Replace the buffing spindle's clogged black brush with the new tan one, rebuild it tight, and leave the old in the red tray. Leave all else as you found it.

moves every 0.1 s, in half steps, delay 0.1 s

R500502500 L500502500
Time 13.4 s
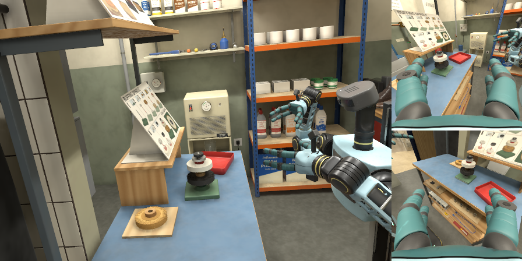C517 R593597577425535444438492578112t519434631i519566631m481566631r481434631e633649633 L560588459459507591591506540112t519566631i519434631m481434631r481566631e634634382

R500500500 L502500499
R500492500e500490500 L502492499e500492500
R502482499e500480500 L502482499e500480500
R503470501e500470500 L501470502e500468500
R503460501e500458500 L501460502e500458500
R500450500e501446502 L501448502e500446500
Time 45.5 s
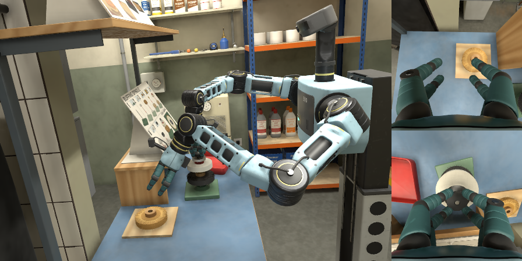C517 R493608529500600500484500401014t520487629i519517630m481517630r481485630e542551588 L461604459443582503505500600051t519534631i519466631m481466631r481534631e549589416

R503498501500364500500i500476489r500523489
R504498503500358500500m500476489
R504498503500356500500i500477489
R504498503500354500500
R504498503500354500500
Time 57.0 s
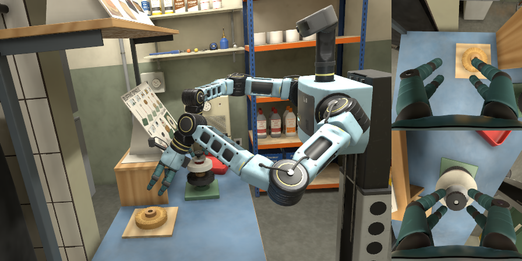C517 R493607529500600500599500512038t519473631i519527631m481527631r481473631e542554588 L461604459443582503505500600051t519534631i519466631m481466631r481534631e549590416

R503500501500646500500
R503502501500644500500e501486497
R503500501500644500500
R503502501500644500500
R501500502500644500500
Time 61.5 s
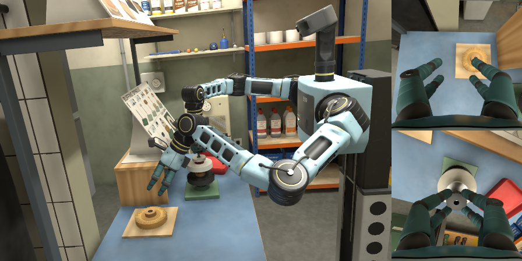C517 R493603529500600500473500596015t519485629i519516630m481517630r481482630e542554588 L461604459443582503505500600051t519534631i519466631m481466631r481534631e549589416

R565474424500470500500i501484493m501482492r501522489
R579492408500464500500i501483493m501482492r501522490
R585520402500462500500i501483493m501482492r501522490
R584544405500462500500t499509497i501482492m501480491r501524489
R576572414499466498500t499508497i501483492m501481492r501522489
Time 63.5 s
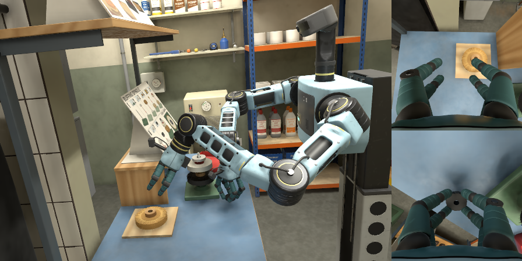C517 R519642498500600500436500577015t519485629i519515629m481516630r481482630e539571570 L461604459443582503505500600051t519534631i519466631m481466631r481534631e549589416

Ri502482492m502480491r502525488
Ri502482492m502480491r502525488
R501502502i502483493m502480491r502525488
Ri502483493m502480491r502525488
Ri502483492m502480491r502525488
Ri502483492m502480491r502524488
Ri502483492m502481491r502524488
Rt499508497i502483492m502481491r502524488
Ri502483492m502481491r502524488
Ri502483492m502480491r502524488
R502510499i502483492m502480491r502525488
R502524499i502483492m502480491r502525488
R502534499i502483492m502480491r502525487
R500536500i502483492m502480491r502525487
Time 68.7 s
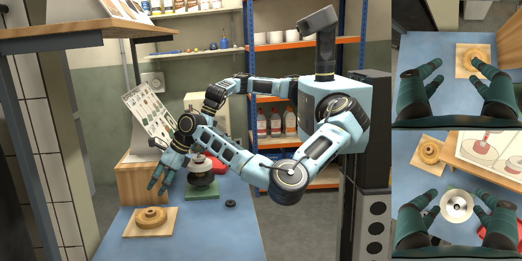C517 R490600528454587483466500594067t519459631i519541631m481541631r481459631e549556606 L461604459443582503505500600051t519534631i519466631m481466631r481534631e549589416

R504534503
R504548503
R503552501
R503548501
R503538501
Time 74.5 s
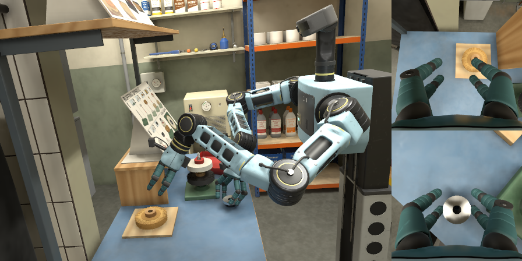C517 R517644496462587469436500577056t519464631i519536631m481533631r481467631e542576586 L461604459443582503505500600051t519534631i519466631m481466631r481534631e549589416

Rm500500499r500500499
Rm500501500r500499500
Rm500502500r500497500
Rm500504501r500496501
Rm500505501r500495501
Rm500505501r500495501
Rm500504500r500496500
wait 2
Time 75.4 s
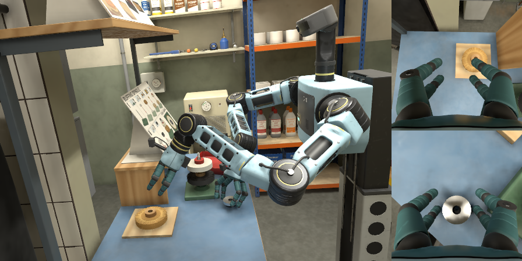C517 R517645496462587469436500577066t519459631i519541631m481541631r481459631e542576586 L461604459443582503505500600051t519534631i519466631m481466631r481534631e549589416

R502478499
R502454499
R501418502e495452507
R500392504e496436514
R495372507500502500500
R490364515500504500500
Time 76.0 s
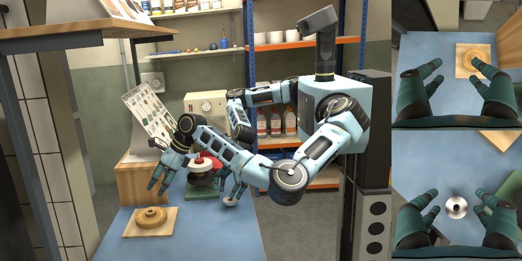C517 R517634496461587468436500577066t519459631i519541631m481541631r481458631e541570588 L461604459443582503505500600051t519534631i519466631m481466631r481534631e549589416

R482364526500508500500
R470366537500512500500t500505500i500495500m500495500r500505500
R459378553500516500500
R445392570498522501500t500505500i500495500m500495500r500505500
R432418587499526503500t500504500i500495500m500495500r500505500
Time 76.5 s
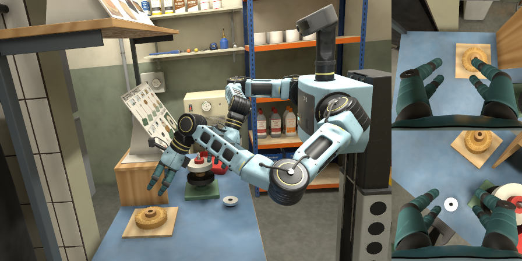C517 R512607501459586470441500581060t519462631i519539631m481538631r481461631e543557593 L461604459443582503505500600051t519534631i519466631m481466631r481534631e549589416

R421442597499530503500i500495500m500495500r500505500
R417470602499532503500t500509499i500487498m500487498r500513498
R419490601499532503500t500503500i500496500m500496500r500504500
R433508586499526503500t500499500i500501500m500502500r500499500
R451520564499520503500
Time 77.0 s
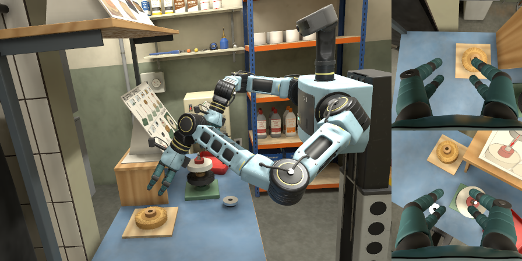C517 R496596520453586478458500591042t519470631i519528630m481528630r481471630e548554604 L461604459443582503505500600051t519534631i519466631m481466631r481534631e549589416

R473528538501512502500i500504500
R489528518
hold
R501510502
hold
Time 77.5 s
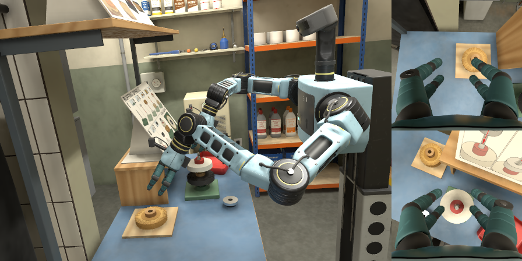C517 R490600528451585482466500594051t519467631i519533631m481534631r481467631e550556607 L461604459443582503505500600051t519534631i519466631m481466631r481534631e549589416

hold
hold
R503520501
R503538501
R503556501
R503562501
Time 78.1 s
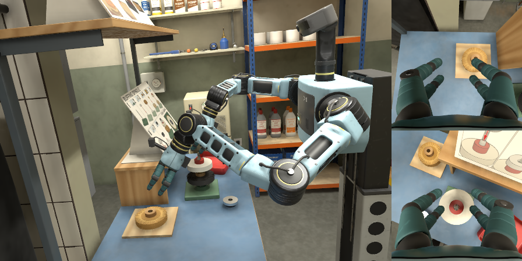C517 R490602528451585482466500594051t519467631i519533631m481534631r481467631e550557607 L461604459443582503505500600051t519534631i519466631m481466631r481534631e549589416

R503556501e498514497
R503546501e498510497
Re499506498
R503514501
hold
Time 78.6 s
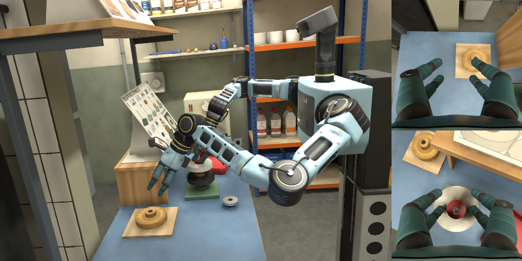C517 R490612528451585483466500594051t519467631i519534631m481534631r481467631e550560607 L461604459443582503505500600051t519534631i519466631m481466631r481534631e549590416

Rt500506500i500494500m500494500r500506500
Rt500502500i500497500m500497500r500503500
Rt500508499i500487498m500487498r500513498
Rt500505500i500495500m500495500r500505500
Ri500496500m500496500r500501500
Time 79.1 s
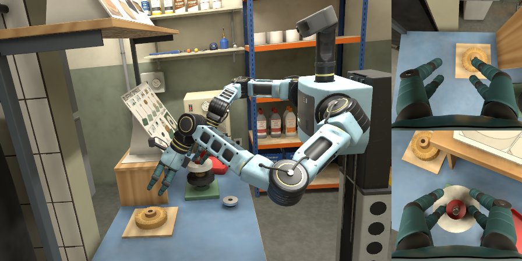C517 R490613528451585482466500594042t519470631i519529631m481529631r481472631e550561607 L461604459443582503505500600051t519534631i519466631m481466631r481534631e549590416

Rt499500500r500501500
Rt500507498i500489497m500488497r500513497
Rt500514495i500478492m500477492r500524492
Rt500517494i500473489m500472489r500530489
Rt500510496i500483493m500474490r500527490
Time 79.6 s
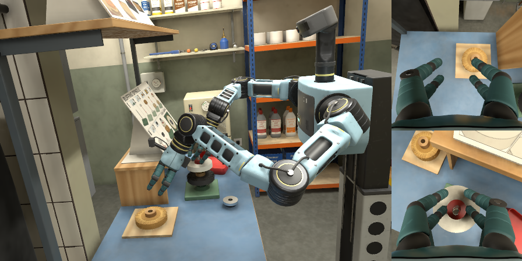C517 R490613528451585482466500594020t519481629i519516628m481524630r481474631e550561607 L461604459443582503505500600051t519534631i519466631m481466631r481534631e549590416

Rt500490504i500516506m500499500r500502500
Rt500488505m500499501r500503501
hold
Rt500496502m500497501r500505500
Ri500503501m500496500
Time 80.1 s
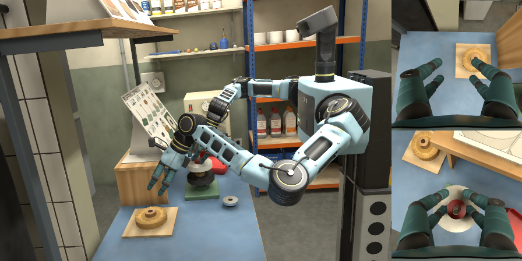C517 R490613528451585482466500594025t519478630i519520630m481526631r481474632e550561607 L461604459443582503505500600051t519534631i519466631m481466631r481534631e549590416

Rr500506499
Rm500495499r500507499
R500498500
R500482500m500495499r500508498
R500460500m500494499
R502432499r500509498
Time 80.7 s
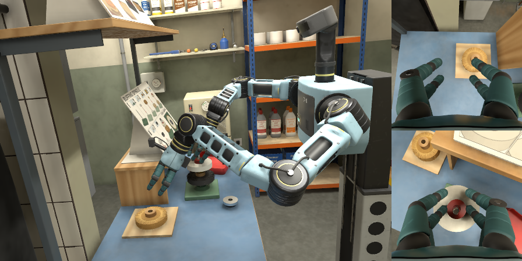C517 R490612528451585482466500594030t519477631i519523631m481525632r481474632e550561607 L461604459443582503505500600051t519534631i519466631m481466631r481534631e549590416

R502410499m500494498
R502408492m500493498r500510497
R503418480500496500500m500492498
R501438449500490500500r500510497
R500458418500484500500m500491497
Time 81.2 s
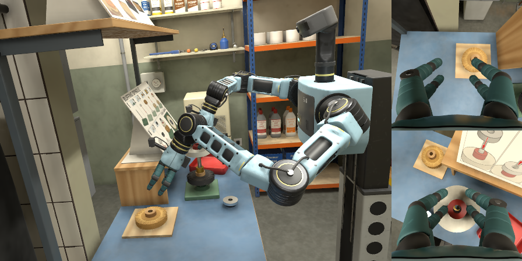C517 R490595527451585482465500594030t519477631i519523631m481526632r481475631e550554606 L461604459443582503505500600051t519534631i519466631m481466631r481534631e549590416

R497480389500480500500m500490497r500510497
R498500375500478500500
R499524372499476503500m500489497r500510497
R499546376499476503500m500488497
R500572390499478503500r500511497
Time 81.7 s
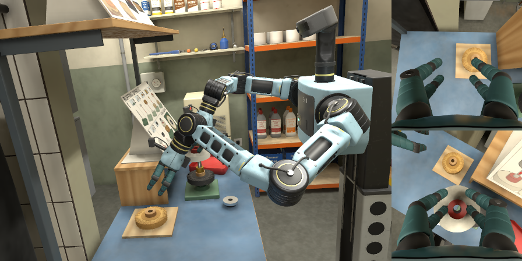C517 R489594504454586476452499588030t519477631i519523631m481526631r481476631e543552590 L461604459443582503505500600051t519534631i519466631m481466631r481534631e549590416

R502594405498482501500m500487497
R502612426498486501500
R503622443498488501500
R502628462m500486497r500512497
R502626476m500486496
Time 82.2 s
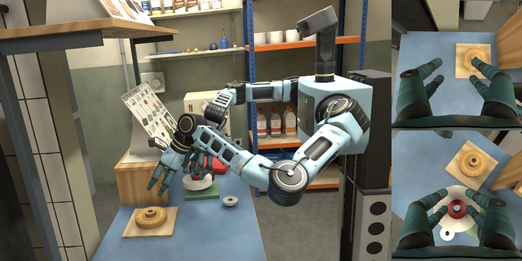C517 R488613487457586471443500582030t519477631i519523631m481526631r481476631e539561575 L461604459443582503505500600051t519534631i519466631m481466631r481534631e549590416

R503608489m500485496
R504584495498498501500r500513497
R504558500m500485496
R503540501m500484496
R503524501r500514496
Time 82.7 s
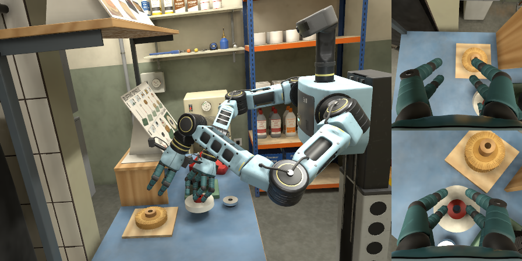C517 R488632484458585470441500581030t519477631i519523631m481525631r481475632e539571571 L461604459443582503505500600051t519534631i519466631m481466631r481534631e549590416

Rr500515496
Rm500484495
hold
Rr500516495
Rm500483495
R501504502r500517495
R502520503
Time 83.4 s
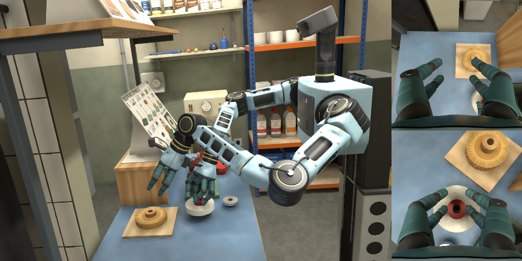C517 R488634484458585469441500581030t519477631i519523631m481524631r481475632e539572571 L461604459443582503505500600051t519534631i519466631m481466631r481534631e549590416

R503536505
R505542504m500482494r500518494
R504540503t500494500i500506500m500488496r500512496
R503526501t500490500i500511500m500494497r500506497
Ri500510500m500496497r500505497
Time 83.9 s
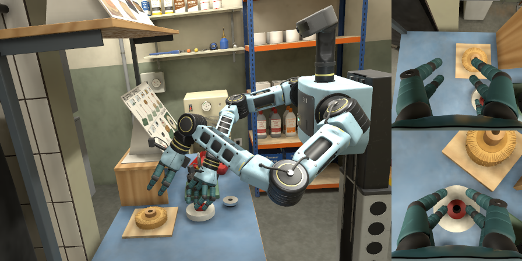C517 R488640485458585469441500581035t519474631i519525631m481525631r481475631e540575571 L461604459443582503505500600051t519534631i519466631m481466631r481534631e549590416

R503506501m500497497r500503497
Rm500498498r500502498
Rm500499499r500501499
Rm500501500r500499500
Rm500502500r500498500
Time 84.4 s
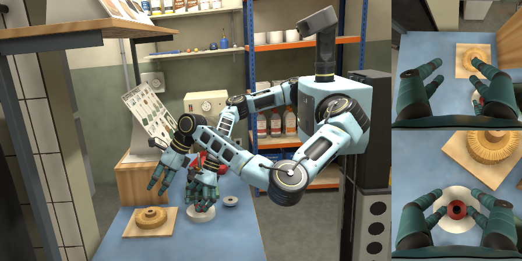C517 R488641485458585469441500581050t519467631i519533631m481526629r481474629e540576570 L461604459443582503505500600051t519534631i519466631m481466631r481534631e549590416

Rm500503500r500497500
Rm500505501r500496501
Rm500505502r500495502
Rm500505502
Rm500503501r500497501
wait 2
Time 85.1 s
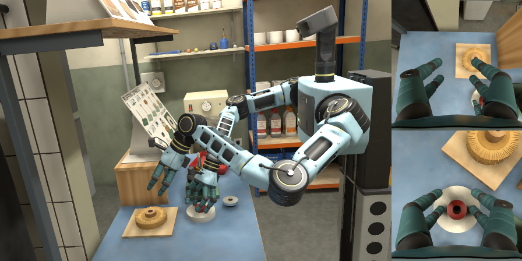C517 R488641485458585469441500581050t519467631i519533631m481533631r481467631e540576570 L461604459443582503505500600051t519534631i519466631m481466631r481534631e549590416

R503480501
R503456501
R502420503e494456510
R501392506e493442513
R501374513500502500500e496434521
R504368523500504500500e498432529 Le500500500
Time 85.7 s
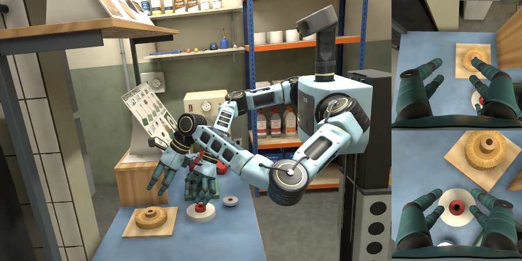C517 R488631485458585469441500581050t519467631i519533631m481533631r481467631e539570572 L461604459443582503505500600051t519534631i519466631m481466631r481534631e549589416

R504368539500506500500
R505372557500510500500t500504500i500496500m500496500r500504500
R505386578500514500500t500506499i500492499m500492499r500508499
R505404598501518502500t500503500i500497500m500497500r500503500
R506430616501522502500t500507498i500489498m500489498r500511498
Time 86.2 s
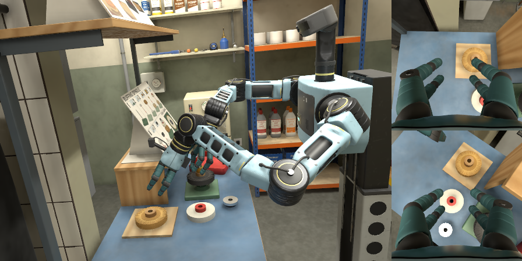C517 R489605493456585471446500584045t519470631i519531631m481531631r481470631e540558581 L461604459443582503505500600051t519534631i519466631m481466631r481534631e549589416

R506452630500524500500t500499500i500501500m500501500r500499500
R507476636500526500500
R506494632500526500500
R506512609500522500500
R506522579500516500500
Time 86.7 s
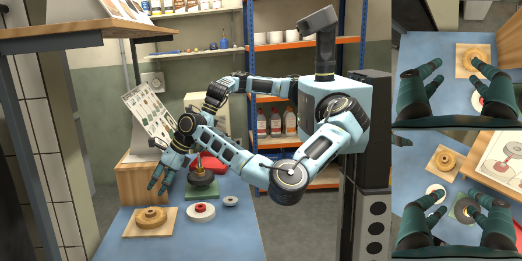C517 R489595518450584478460500592041t519471631i519528631m481528631r481472631e547553600 L461604459443582503505500600051t519534631i519466631m481466631r481534631e549589416

R503528546
R503528521502504499500
hold
R502512503
R503506501
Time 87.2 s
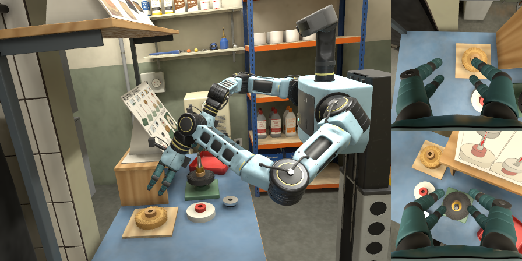C517 R490599528449584482466500594042t519471631i519529631m481529631r481471631e550556608 L461604459443582503505500600051t519534631i519466631m481466631r481534631e549589416

hold
hold
hold
R502520499
R503542498
R503568498
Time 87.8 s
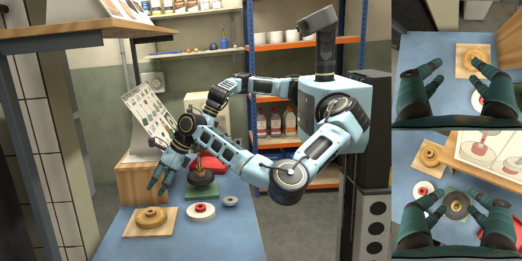C517 R490601528449584482466500594042t519471631i519529631m481529631r481471631e550556608 L461604459443582503505500600051t519534631i519466631m481466631r481534631e549589416

R503586501
R503590501e498534501
R503582501e496528497
R504566500
R504550500
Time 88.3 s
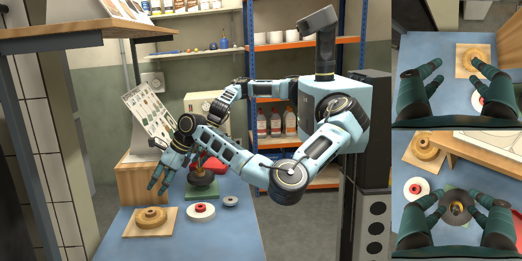C517 R490616528449584482466500594042t519471631i519529631m481529631r481471631e550562607 L461604459443582503505500600051t519534631i519466631m481466631r481534631e549589416

R503530501
hold
hold
Rt500506500i500495500m500494500r500505500
Rt500502500i500498500m500497500r500502500
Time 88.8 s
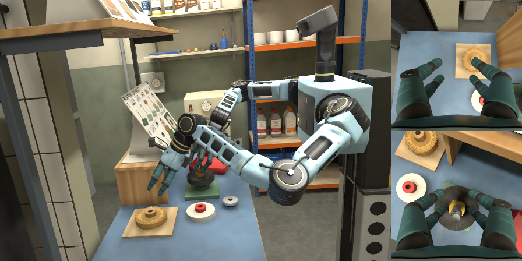C517 R490622528449584482466500594042t519471631i519529631m481529631r481471631e549565607 L461604459443582503505500600051t519534631i519466631m481466631r481534631e549589416

Rt500507499i500490498m500489498r500511498
Rt500505500i500496500m500495500r500504500
Rr500504500
Rt500504501i500498501m500502501r500498501
Ri500497501
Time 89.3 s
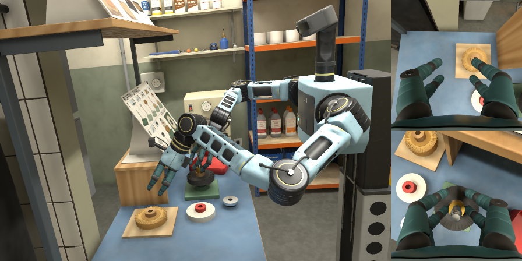C517 R490622528449584482466500594028t519478631i519523630m481522631r481477631e549565607 L461604459443582503505500600051t519534631i519466631m481466631r481534631e549589416

Rt500503499i500496499m500495499r500505499
Rt500509496i500486495m500483495r500517495
R503502501t500514494i500479491m500475491r500525491
Ri500482493r500523492
Rt500505499i500492498m500480493r500520493
